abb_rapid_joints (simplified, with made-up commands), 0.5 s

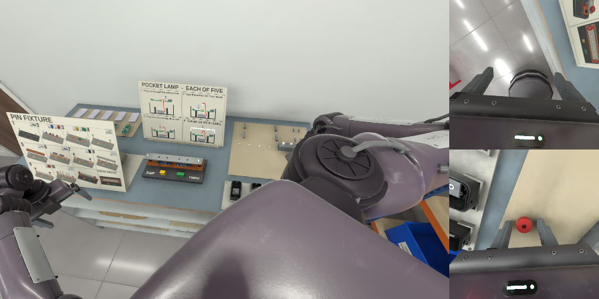R joints 89 129 -124 105 -55 -8 0, 112 -565 24, 0 0 -100, 89 -45 0, 46. L joints 39 -8 1 62 -29 -103 33, 621 128 107, 0 0 -100, 0 -100 0, 110. Torso joints 778. Base. Head -49 52. Camera 103 -60 682, 40 -47 -79, -76 -65 0
T_ROB_R: MoveAbsJ [88.5,129.0,-124.2,105.2,-55.1,-8.0,0.0], v10, fine, tool0;
T_ROB_R: g_MoveTo 46.2;
T_ROB_L: MoveAbsJ [39.4,-7.6,0.9,62.1,-29.2,-103.3,32.7], v10, fine, tool0;
T_ROB_L: g_MoveTo 110.0;
Set_torso [777.7];
Set_base [0.0,0.0,0.0];
Set_head [-49.5,51.7];

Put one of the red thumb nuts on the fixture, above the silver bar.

T_ROB_R: MoveAbsJ [88.5,128.9,-124.1,105.1,-55.3,-7.9,0.1], v10, fine, tool0;
T_ROB_R: g_MoveTo 0.0;
Set_base [0.1,0.0,0.0];
